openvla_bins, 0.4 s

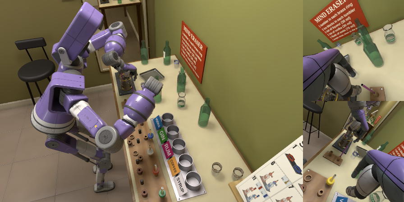R -22 -2 1100, 2 69 73, -18 -71 68, 13, tips 15 27 124, 15 67 126, 6 43 74, -10 40 66. L -122 -126 1251, 4 72 69, -76 46 -45, 14, tips 16 -26 124, 15 -67 125, 6 -43 75, -10 -40 66. Base. Camera 956, -4 -72 -69

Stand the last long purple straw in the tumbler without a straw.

128 128 128 128 128 128 36 128 128 128 128 128 128 128 128 128 128 128 128 129 140 139 128 128 128 37 128 128 128 128 128 128 128 128 128 128 128 128 128 128 128
